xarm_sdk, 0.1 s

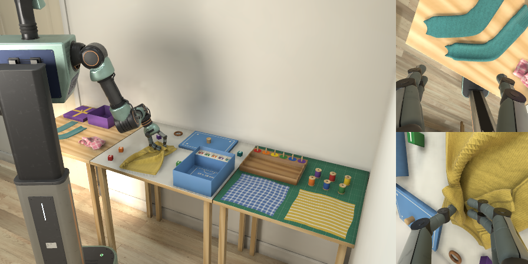R 369 -477 837, -8 -46 -88, 12 88 -47, 21, tips 0 -19 146, 12 18 147, -12 18 147. L 544 238 946, 0 0 -100, 0 -100 0, 126, tips 0 75 145, 12 -74 147, -12 -74 147. Base. Camera -1449 -622 1819, 90 -3 -44, -3 -100 0
right.set_servo_cartesian([369.4, -477.3, 836.7, -152.1, -0.7, 171.9])
right.set_gripper_position(138)
right.move_thumb(0.0, -19.3, 145.6)
right.move_index(11.5, 18.4, 146.6)
right.move_middle(-11.5, 18.3, 146.6)
left.set_servo_cartesian([544.4, 237.5, 946.1, -179.9, 0.1, 0.0])
left.set_gripper_position(850)
left.move_thumb(0.0, 75.1, 145.4)
left.move_index(11.5, -74.1, 146.5)
left.move_middle(-11.5, -74.1, 146.5)
base.move(0.0, 0.0, 0.0)

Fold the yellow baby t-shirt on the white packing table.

right.set_servo_cartesian([370.8, -473.6, 842.6, -152.1, -0.7, 171.9])
right.set_gripper_position(192)
right.move_thumb(0.0, -25.3, 145.6)
right.move_index(11.5, 24.4, 146.6)
right.move_middle(-11.5, 24.3, 146.7)
left.set_servo_cartesian([544.4, 237.2, 946.1, -179.9, 0.1, 0.0])
base.move(0.0, -0.1, 0.0)
